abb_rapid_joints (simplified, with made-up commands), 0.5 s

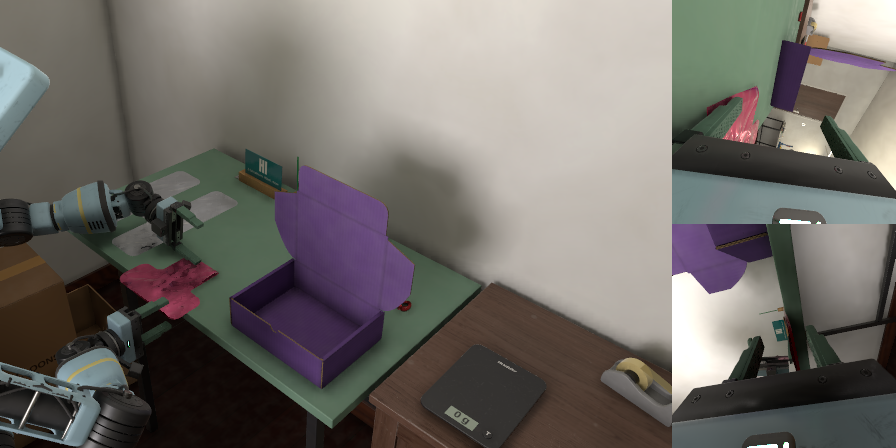R joints 85 19 -111 104 -44 -78 18, 507 23 8, 94 35 -3, -2 -2 -100, 59. L joints 63 29 -23 73 -70 59 14, 639 173 68, 38 -91 -18, 6 -17 98, 110. Torso joints 375. Base. Camera 279 -1079 1000, 42 71 -56, 87 -48 5
T_ROB_R: MoveAbsJ [85.1,18.9,-111.0,103.6,-44.0,-78.0,18.4], v10, fine, tool0;
T_ROB_R: g_MoveTo 59.5;
T_ROB_L: MoveAbsJ [62.5,29.1,-23.2,73.2,-69.8,58.9,13.8], v10, fine, tool0;
T_ROB_L: g_MoveTo 109.9;
Set_torso [375.0];
Set_base [0.0,0.0,0.0];

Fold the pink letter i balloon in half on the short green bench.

T_ROB_R: MoveAbsJ [86.2,17.9,-110.2,101.1,-42.6,-75.9,19.1], v40, fine, tool0;
T_ROB_L: MoveAbsJ [62.7,29.2,-23.2,73.4,-69.9,58.9,14.0], v10, fine, tool0;
T_ROB_L: g_MoveTo 110.0;
Set_torso [373.7];
